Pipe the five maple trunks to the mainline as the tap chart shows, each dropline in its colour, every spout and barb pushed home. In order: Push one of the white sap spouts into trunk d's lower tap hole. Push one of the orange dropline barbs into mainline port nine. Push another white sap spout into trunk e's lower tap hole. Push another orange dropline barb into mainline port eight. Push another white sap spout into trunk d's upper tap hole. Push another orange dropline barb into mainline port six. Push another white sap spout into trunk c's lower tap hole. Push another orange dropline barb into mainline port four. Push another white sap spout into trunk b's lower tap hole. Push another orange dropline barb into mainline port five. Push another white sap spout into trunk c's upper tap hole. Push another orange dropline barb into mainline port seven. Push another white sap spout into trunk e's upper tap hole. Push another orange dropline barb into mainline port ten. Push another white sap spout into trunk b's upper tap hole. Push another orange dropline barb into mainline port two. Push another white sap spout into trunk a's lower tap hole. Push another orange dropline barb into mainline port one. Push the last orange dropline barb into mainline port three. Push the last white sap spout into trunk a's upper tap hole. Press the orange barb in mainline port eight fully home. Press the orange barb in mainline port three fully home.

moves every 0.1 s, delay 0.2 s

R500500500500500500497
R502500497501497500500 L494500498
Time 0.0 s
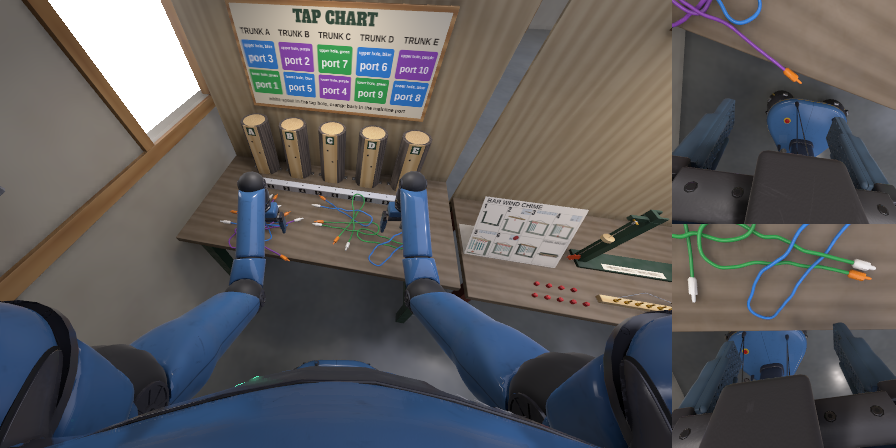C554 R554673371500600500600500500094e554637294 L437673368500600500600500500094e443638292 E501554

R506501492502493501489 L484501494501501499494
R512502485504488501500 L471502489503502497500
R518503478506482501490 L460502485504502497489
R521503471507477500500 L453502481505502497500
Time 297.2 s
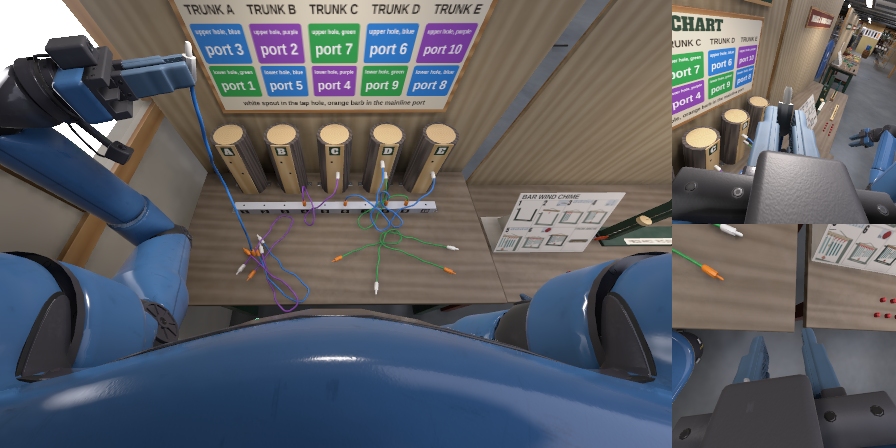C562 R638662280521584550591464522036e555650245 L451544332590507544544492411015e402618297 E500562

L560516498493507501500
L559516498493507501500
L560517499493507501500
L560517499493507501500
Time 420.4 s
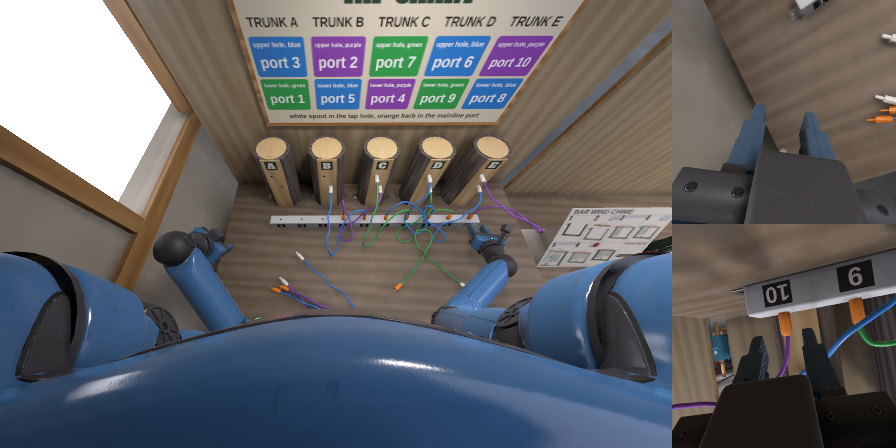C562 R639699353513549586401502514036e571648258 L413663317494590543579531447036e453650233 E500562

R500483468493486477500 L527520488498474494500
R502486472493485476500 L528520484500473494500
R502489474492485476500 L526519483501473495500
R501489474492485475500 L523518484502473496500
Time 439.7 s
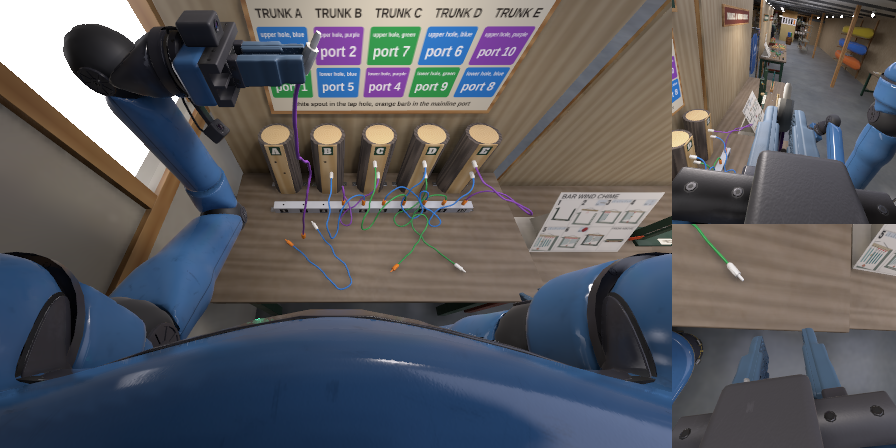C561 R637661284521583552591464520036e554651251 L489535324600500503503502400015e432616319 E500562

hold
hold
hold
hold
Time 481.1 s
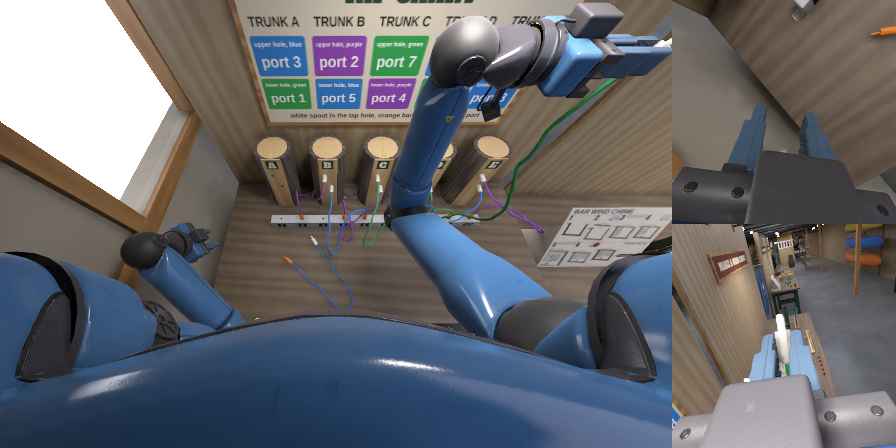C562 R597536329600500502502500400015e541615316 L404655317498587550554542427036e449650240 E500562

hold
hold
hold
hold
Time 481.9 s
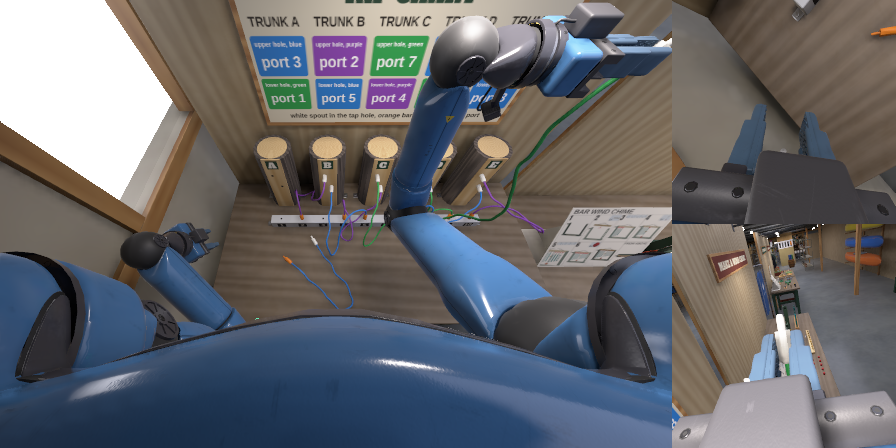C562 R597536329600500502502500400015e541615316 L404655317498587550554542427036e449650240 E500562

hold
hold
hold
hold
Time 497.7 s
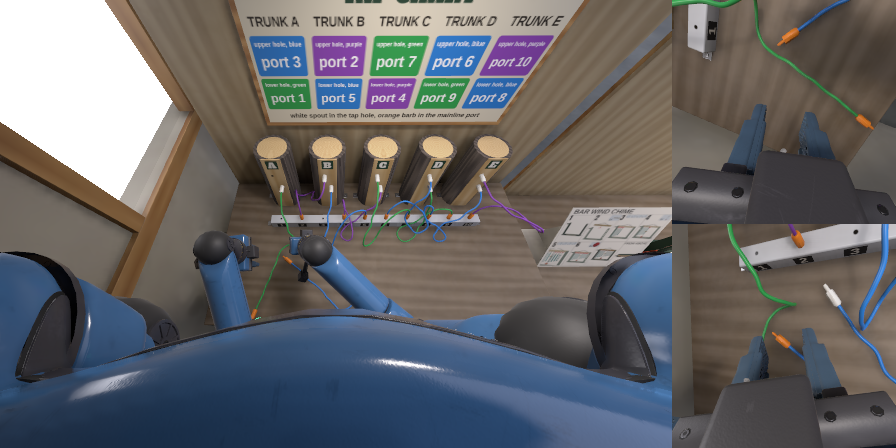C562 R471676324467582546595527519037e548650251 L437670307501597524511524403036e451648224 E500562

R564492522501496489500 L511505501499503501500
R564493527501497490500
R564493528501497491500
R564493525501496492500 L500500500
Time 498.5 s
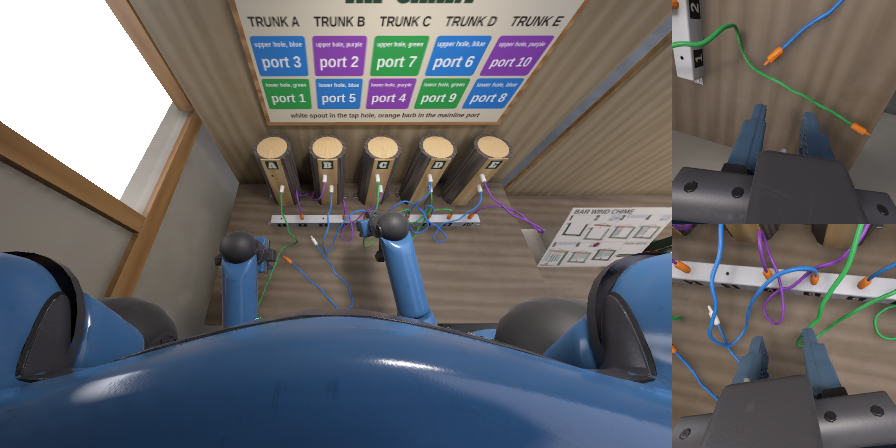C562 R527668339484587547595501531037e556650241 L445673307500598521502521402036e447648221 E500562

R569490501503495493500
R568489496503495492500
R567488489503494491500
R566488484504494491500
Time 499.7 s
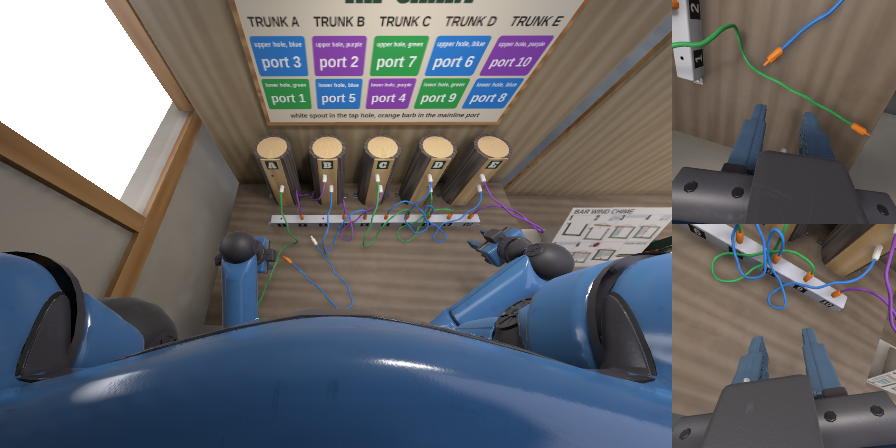C562 R608653318503581558575460552037e553650244 L445673307500598521502521402036e447648221 E500562

R511497490 L500500500
hold
hold
hold
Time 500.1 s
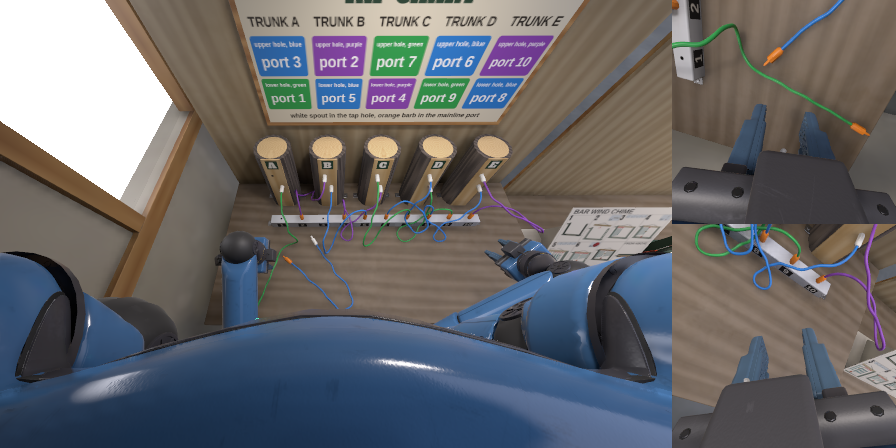C562 R615651311507580560570453554037e553650245 L445673307500598521502521402036e447648221 E500562

hold
B500499500
B501494500
B501486500
B500477500
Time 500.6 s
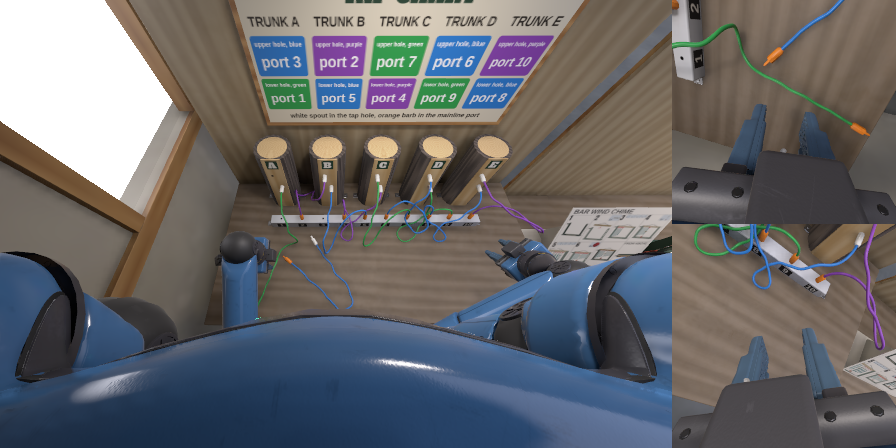C562 R615651311507580559570453554037e554650245 L445673307500598521502521402036e447648221 E500562

R505502500500500500500 B500469500
B501462500
B501457501
B501453501
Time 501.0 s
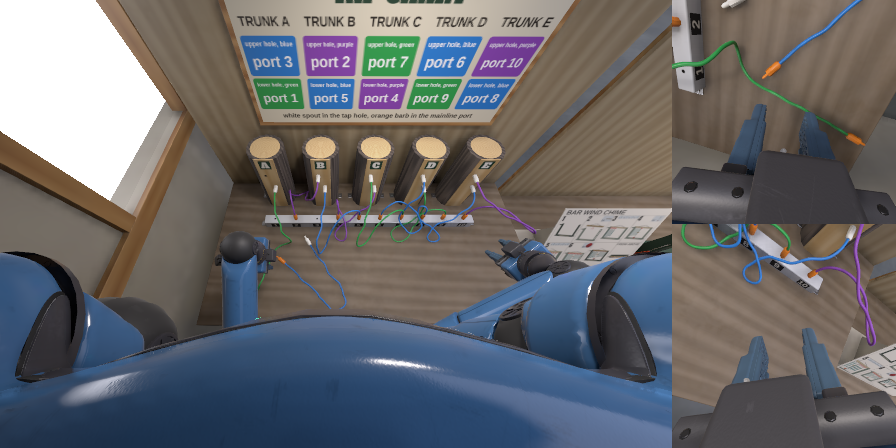C562 R616651311508580559570453554037e555650245 L446674307500598521502521402036e449648221 E500562

B501450500
B501448500
B500449500
B500451500
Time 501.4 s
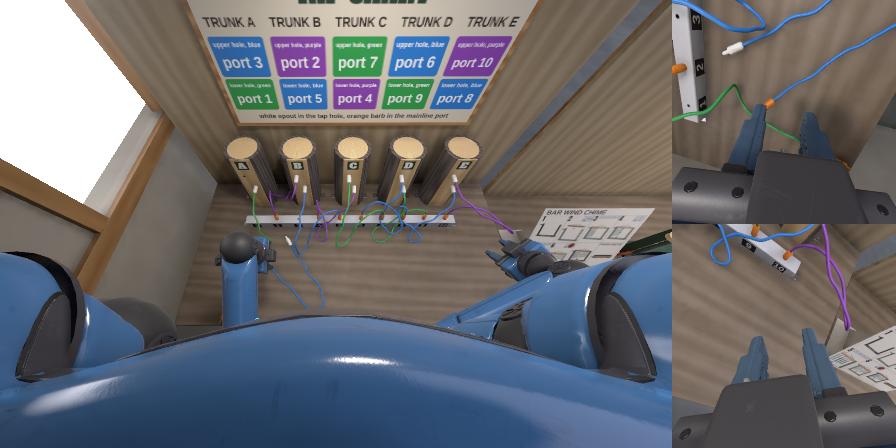C562 R615651311508580559570453554037e554650245 L445673307500598521502521402036e447648221 E500562

B501454501
B501459501
B500466500
B500473500
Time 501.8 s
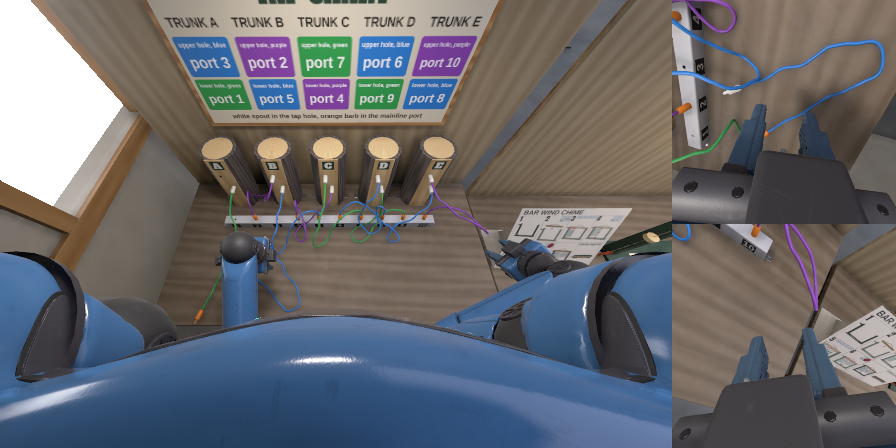C562 R615651311507580559570453554037e553650245 L445673307499598521502521402036e446648221 E500562

B501481500
B501489500
R497499500
hold
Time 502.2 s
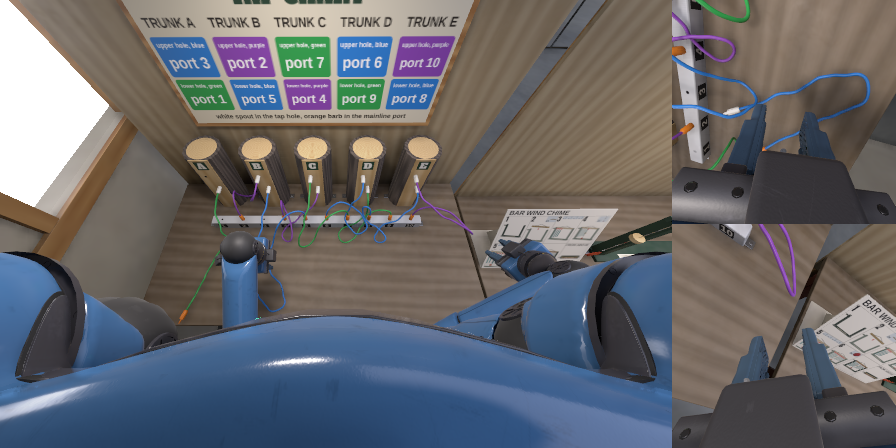C562 R615652311507580559570453554037e552650245 L445673307499598521502521402036e446648221 E500562

hold
hold
hold
hold
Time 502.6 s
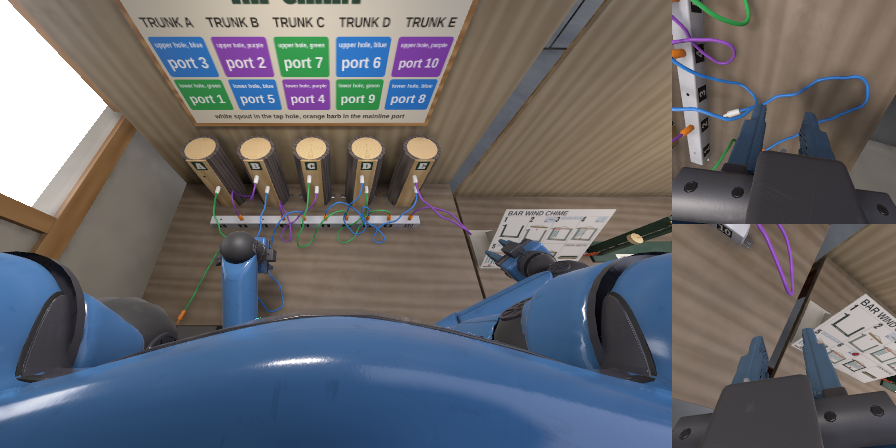C562 R615651311508580559570453554037e554650245 L445673307500598521502521402036e447648221 E500562

L498501500499495500500
L492502499499489499500
L487503498498482498500
L483504497497477497500
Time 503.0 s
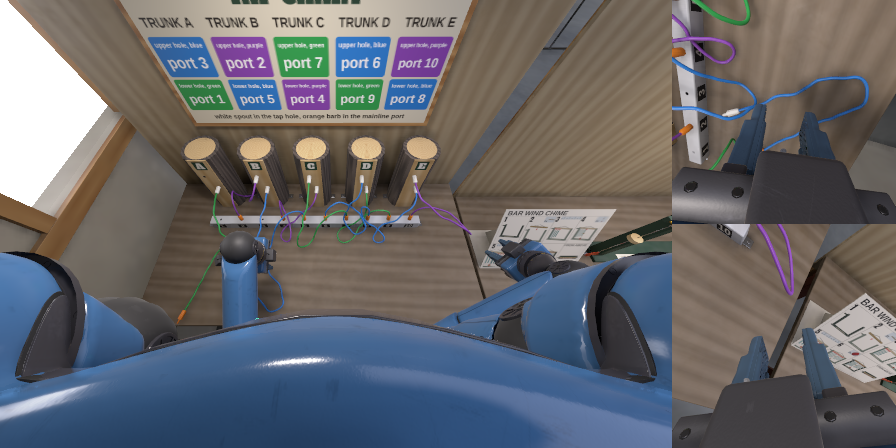C562 R615651311508580559570453554037e553650245 L445674307499598520505520402036e447648222 E500562

L482505497497474497500
L482505497497472498500
L481505496497472499500
L481505496497472499500
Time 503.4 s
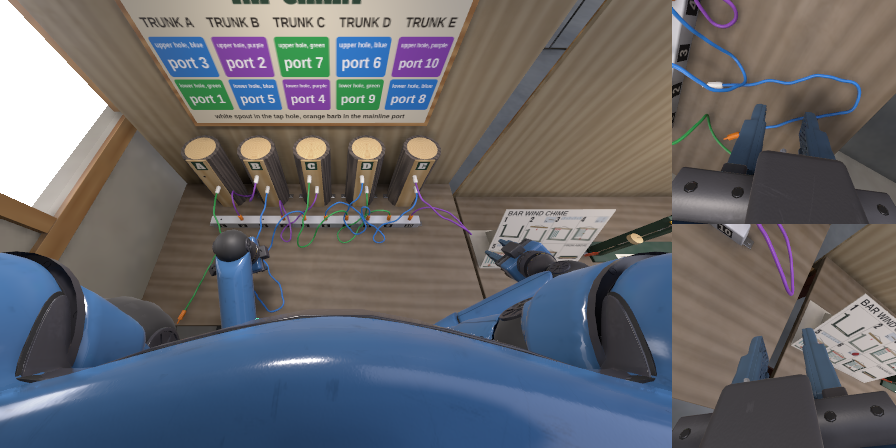C562 R615651311508580559570453554037e554650245 L438675306497599516537516409036e449648223 E500562

L481505496498471499500
L480505496498472500500
L480504495499472500500
L481504495499472501500
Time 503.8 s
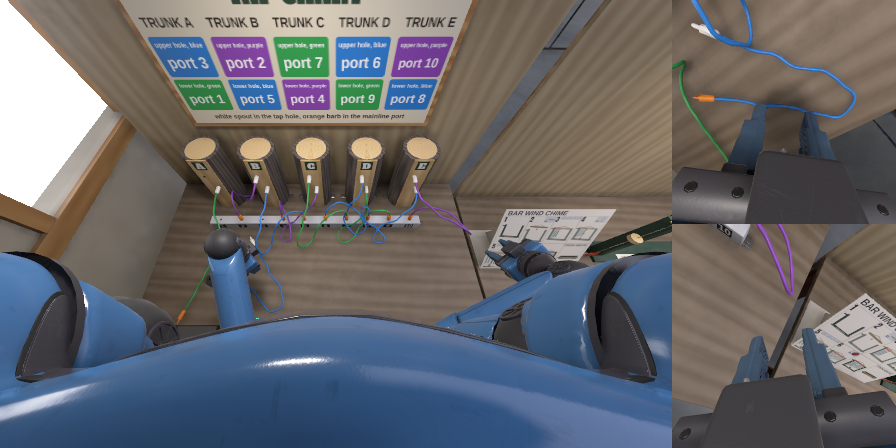C562 R615651311508580559570453554037e553650245 L430678304494599510573511433036e451649225 E500562

L481505495499472501500
L481505495500472501500
L480504495500472502500
L481504494500472502500
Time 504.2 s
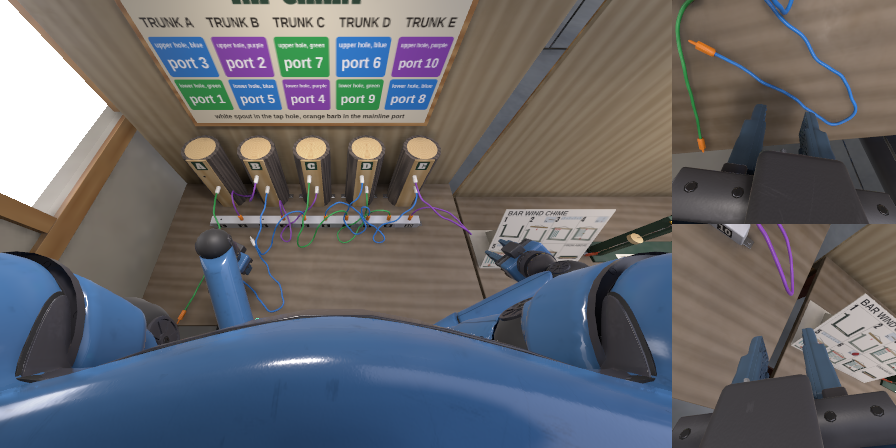C562 R615651311508580559570453554037e553650245 L421680302490599505595511470036e452649228 E500562

L481504494500472502500
L480504494500472503500
L481504494500472503500
L481504493500472503500
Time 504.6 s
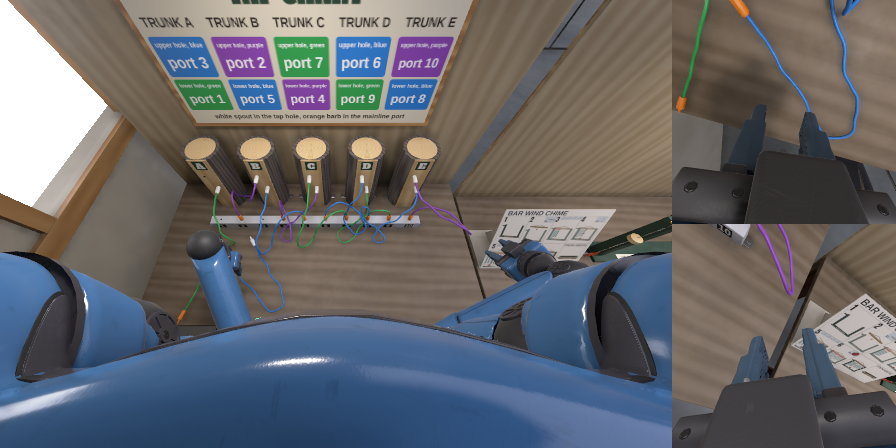C562 R615651311508580559570453554037e553650245 L413682299487599500598513513036e453649230 E500562

L481504492500473504500
L481503492500473504500
L481503492500472504500
L481503492500472505500
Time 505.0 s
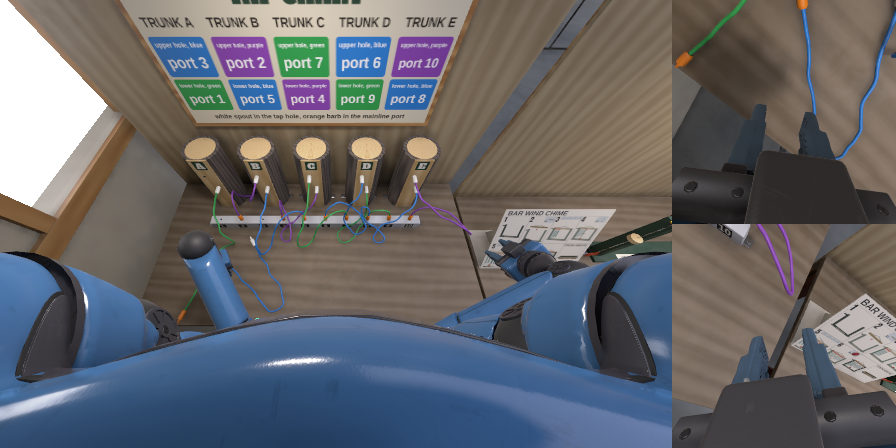C562 R615651311508580559570453554037e553650245 L404684296483598494583517552036e452650233 E500562

L482504492500472505500
L481503492500472505500
L481503491500473506500
L482503490500473506500
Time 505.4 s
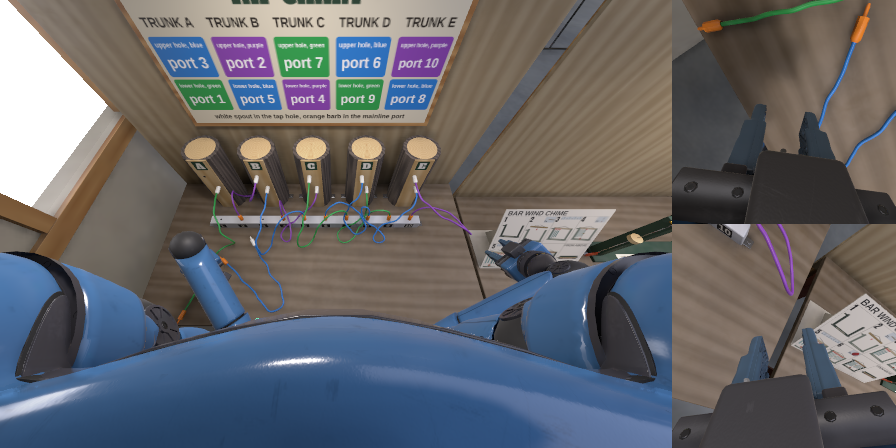C562 R615651311508580559570453554037e553650245 L396686292481597486552522582036e451650237 E500562

L482503490500473506500
L482503490500473507500
L483503491501473508500
L483503490500473508500
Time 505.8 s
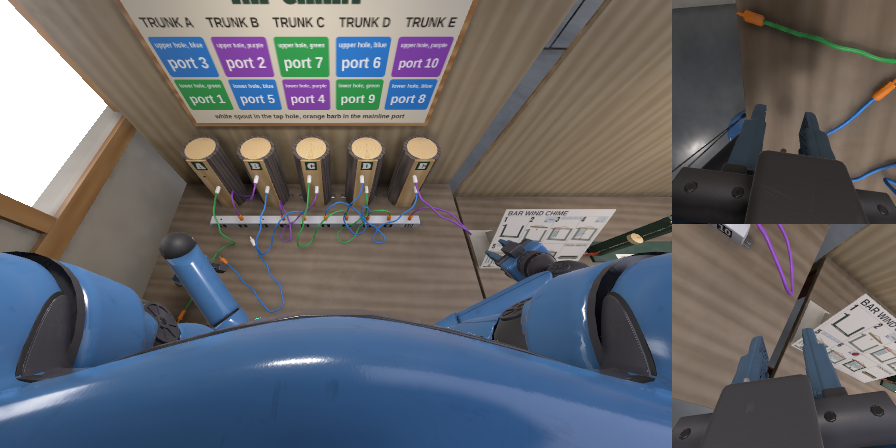C562 R615651311508580559570453554037e553650245 L388687288481596478512524596036e449650241 E500562

L482503490500473508500
L482502490500473508500
L483502489500473508500
L483502489500474509500
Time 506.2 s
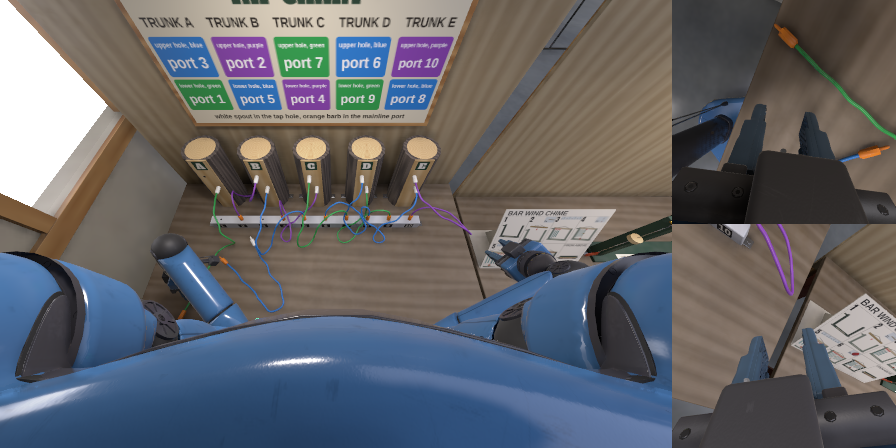C562 R615651311508580559570453554037e553650245 L380689283480593470469523592036e445650244 E500562

L484502489499474510500
L484502489499473510500
L483505488499473510500
L483510488499475510500
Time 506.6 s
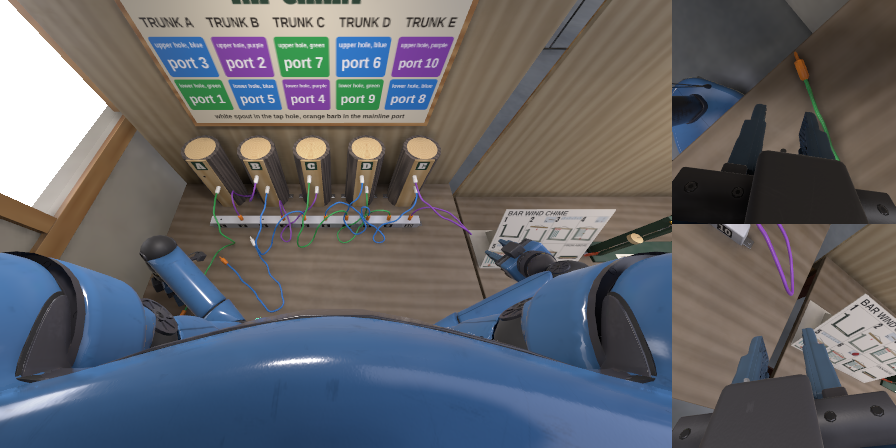C562 R615651311508580559570453554037e553650245 L372690278482591462432517571036e442650248 E500562

L483519490499479509500
L484527492500483508500
L488525495500489506500
L492518497500495504500
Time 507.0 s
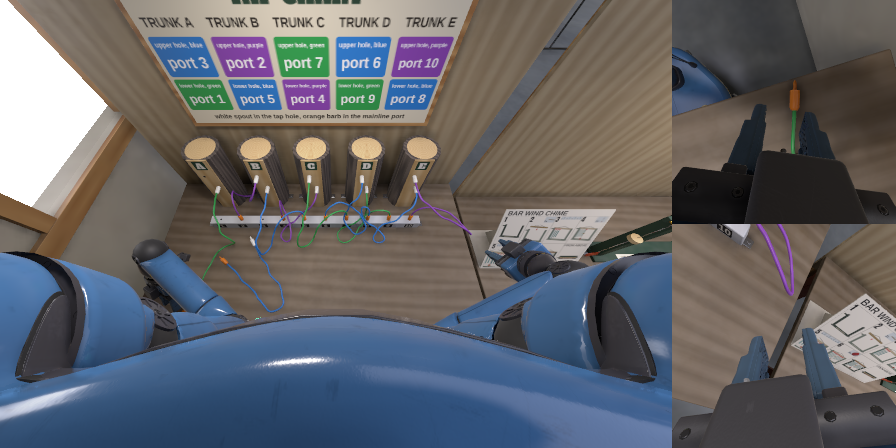C562 R615651311508580559570453554037e553650245 L365695273486588454409506540036e436650251 E500562

L497509499500498502500
hold
hold
hold
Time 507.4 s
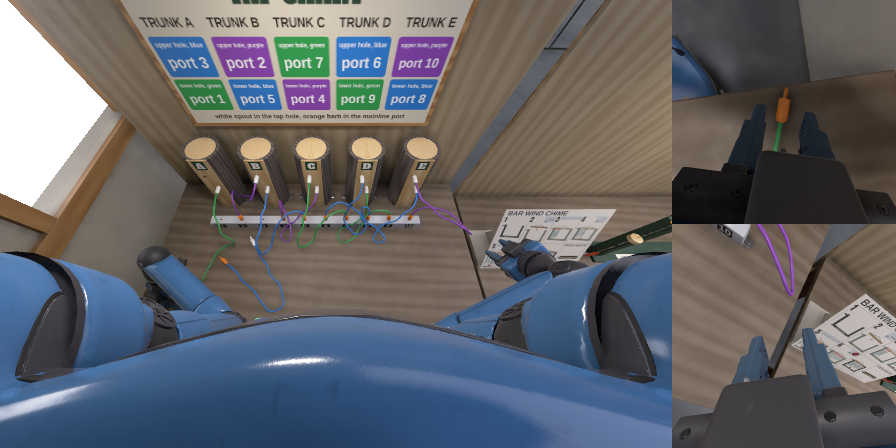C562 R615651311508580559570453554037e553650245 L361703271486586452404500529036e434649252 E500562

L499508498501501500500
L497516496502501500500
L496520494
L497522494502501500500
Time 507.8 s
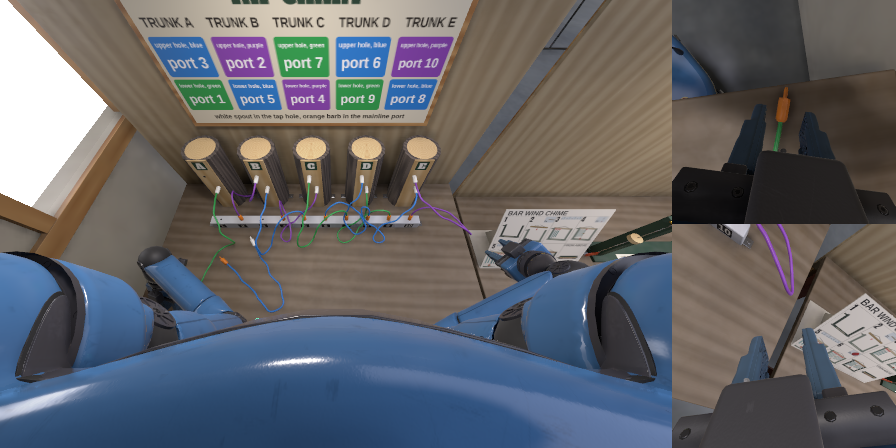C562 R615651311508580559570453554037e553650245 L361705271485587453405500530036e434649252 E500562

L498521497
L499517499
L500513500500500500500
L500510500
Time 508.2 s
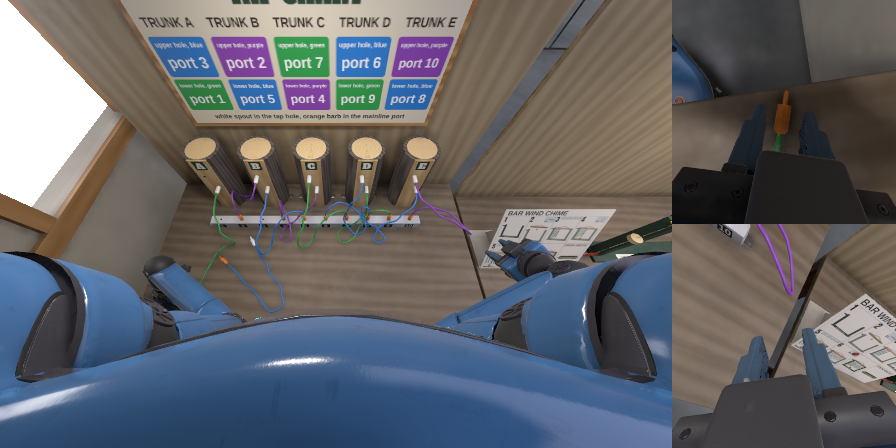C562 R615651311508580559570453554037e553650245 L360714269485588455405500531036e434649252 E500562

L500505500
hold
hold
L500499500500500500464
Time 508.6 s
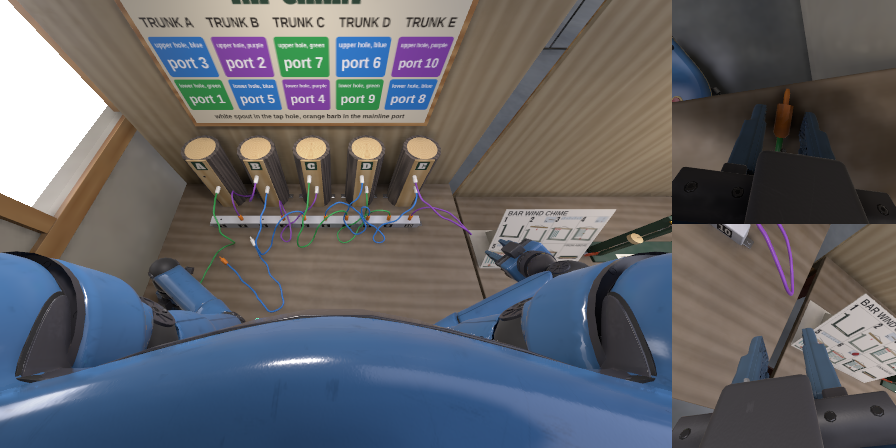C562 R615651311508580559570453554037e553650245 L360718269485588455405500531036e433649252 E500562

hold
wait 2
L500500500
hold
hold
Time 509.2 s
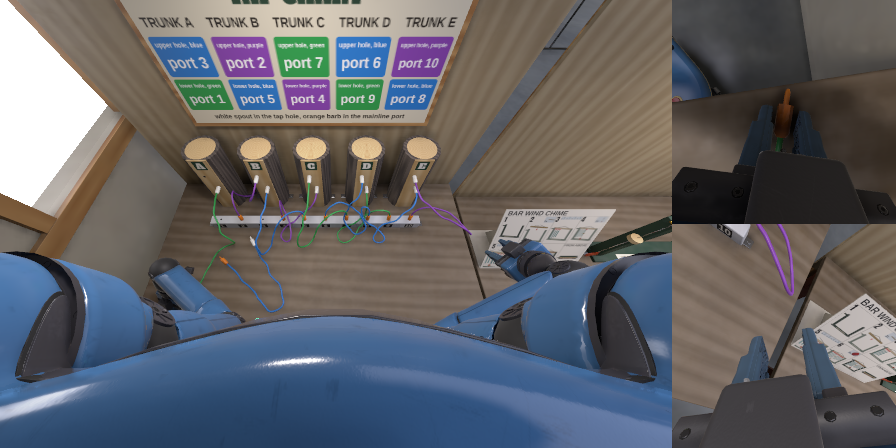C562 R615651311508580559570453554037e553650245 L360718269485588455405500531017e433649252 E500562

hold
L500490500
L500478500501500500500
L501469500504499500500
L501464504508499499500
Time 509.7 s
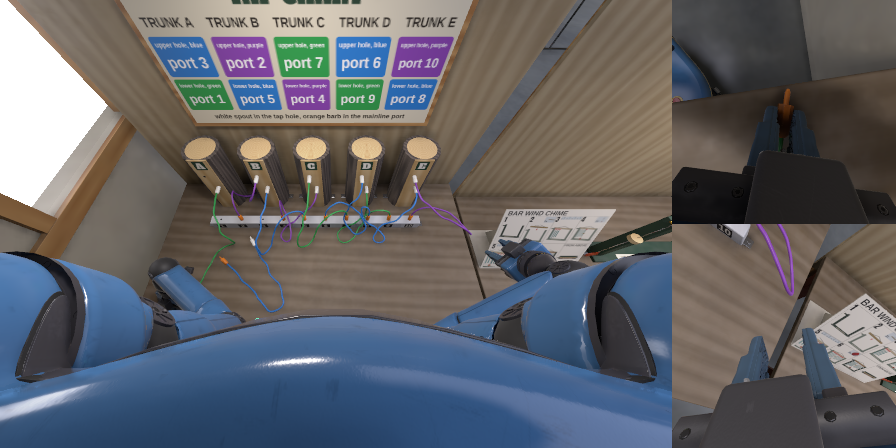C562 R615651311508580559570453554037e553650245 L360717269485588455405499531015e434649252 E500562

L504465518516498499500
L508471533524496499500
L510481545528495498500
L511489552529495497500
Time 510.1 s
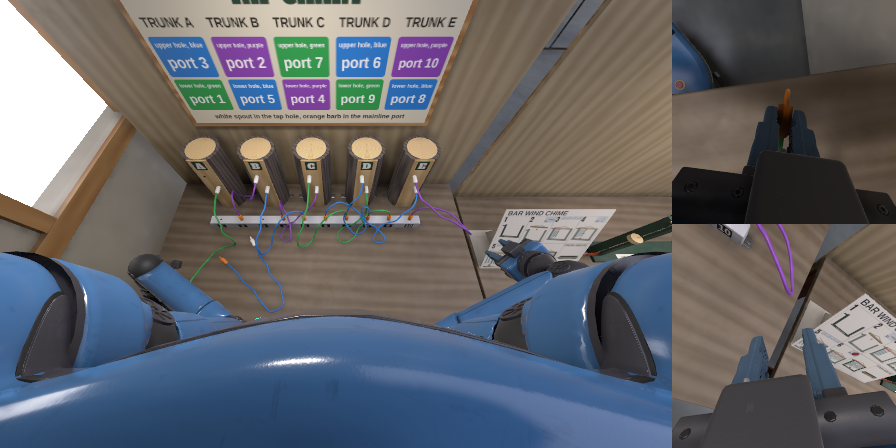C562 R615651311508580559570453554037e553650245 L360702273486594468404495529015e437650249 E500562

L512493554530496496500
L512494555531496496500
L513493555531495495500
L513492555530495494500
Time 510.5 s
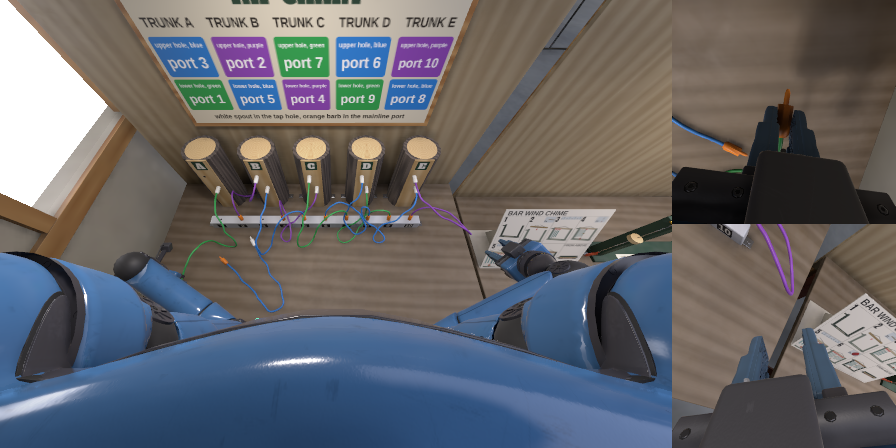C562 R615651311508580559570453554037e553650245 L365696294489599509402488519015e439650248 E500562

L513491555530496494500
L513491554530496494500
L512492553530496493500
L511495550528497493500
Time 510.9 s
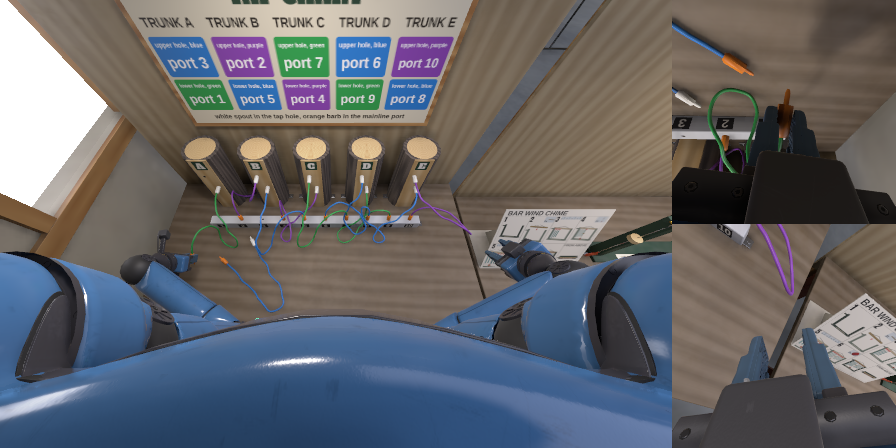C562 R615651311508580559570453554037e553650245 L370692318494586550401489507015e441650247 E500562

L508503543523498494500
L505511534518498496500
L502515523512499497500
L501514514507499498500
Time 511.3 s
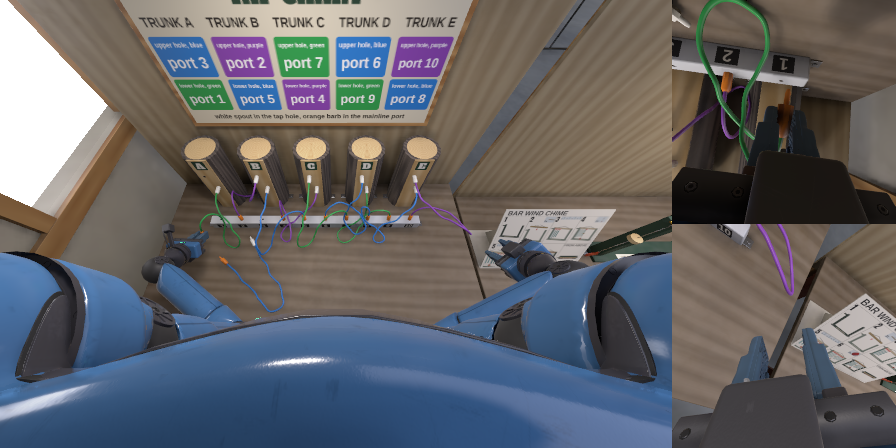C562 R615651311508580559570453554037e553650245 L374691339498561580400497500015e441650247 E500562

L500508507
hold
hold
L501501499
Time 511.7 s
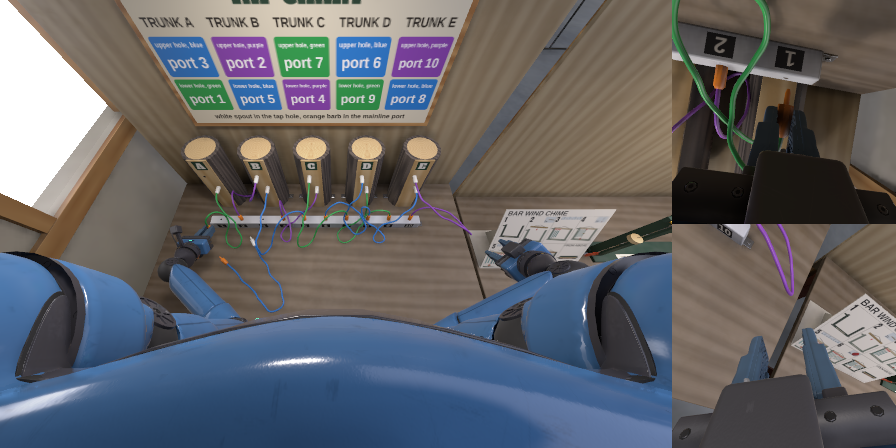C562 R615651311508580559570453554037e553650245 L375696346498550586400500498015e439650249 E500562

L501501501
L500501511
L500501522
L500502530499500499500
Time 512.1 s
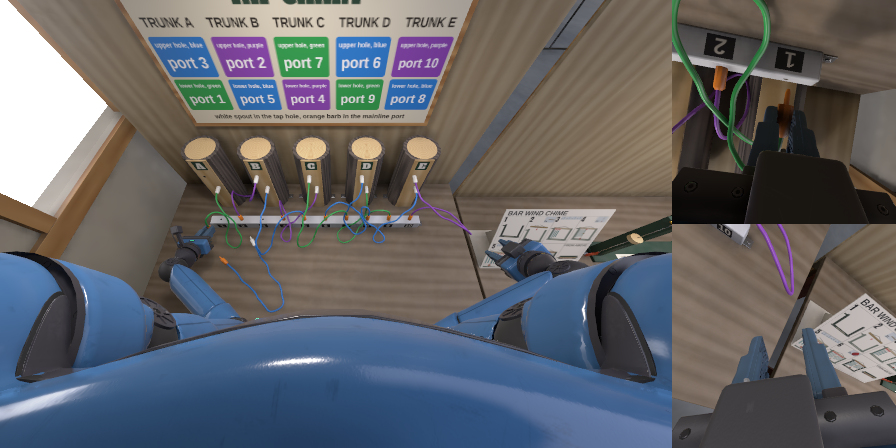C562 R615651311508580559570453554037e553650245 L375696346498550586400500498015e439650249 E500562

L501503534
L500505529
L500508519
L500509509
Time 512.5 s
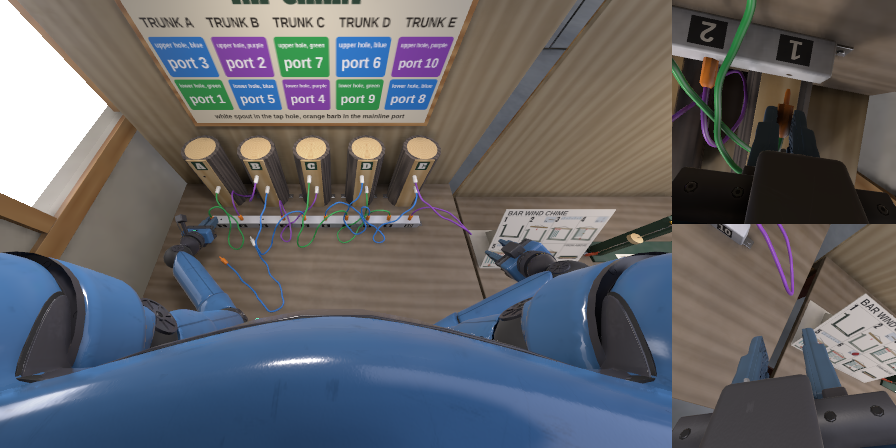C562 R615651311508580559570453554037e553650245 L375697359499551586400501498015e433649256 E500562

L501510502
L500511499
L500510499
hold
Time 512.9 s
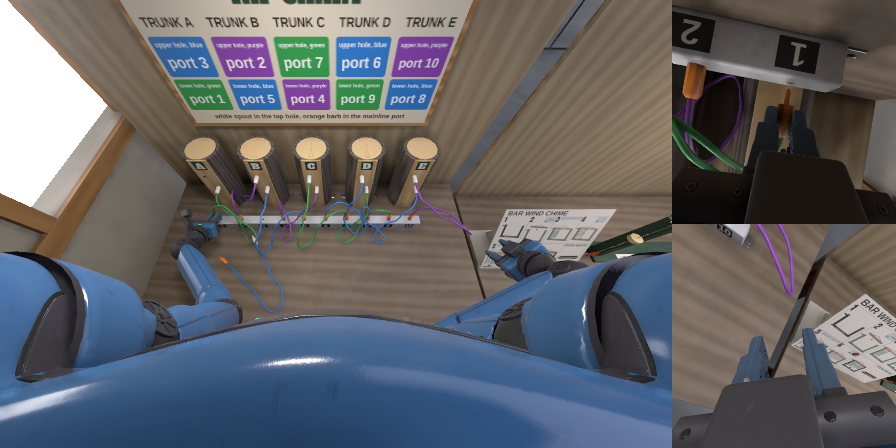C562 R615651311508580559570453554037e553650245 L375701364499551586400501498015e430647260 E500562

L501503500499500500500
hold
hold
L501506499
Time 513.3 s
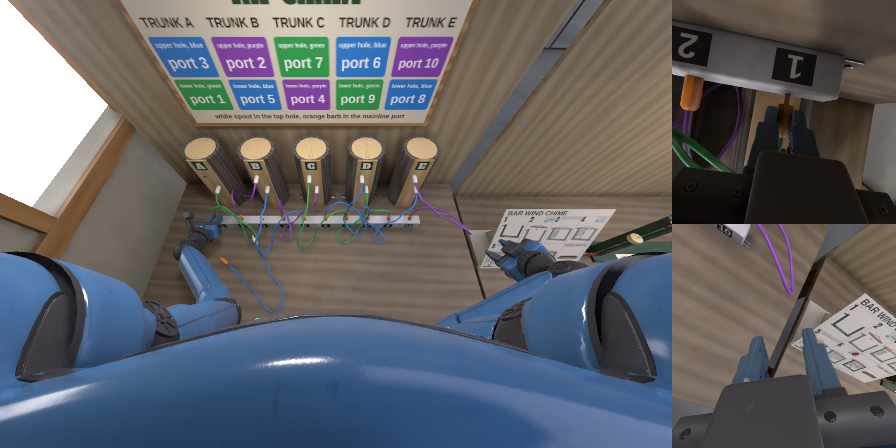C562 R615651311508580559570453554037e553650245 L374703364498551586400500498015e429647261 E500562

L501509499
L501511500
L501510500
L501512501
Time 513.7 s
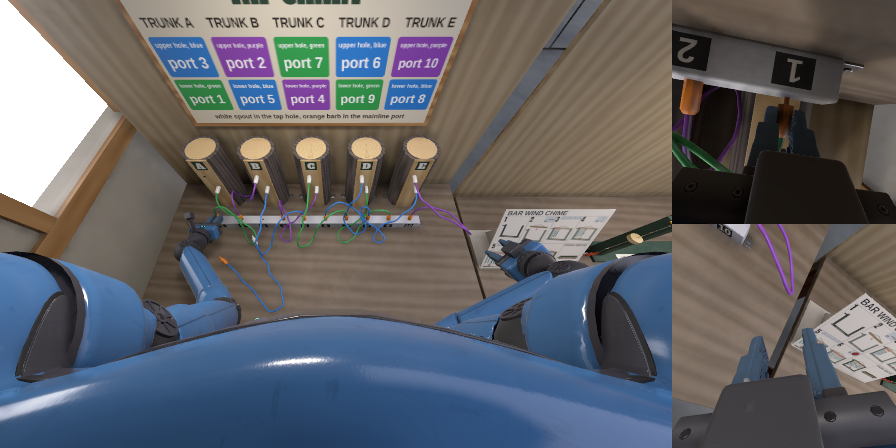C562 R615651311508580559570453554037e553650245 L374704364498551586400500498015e429647261 E500562

L501513501
L501514502
hold
hold
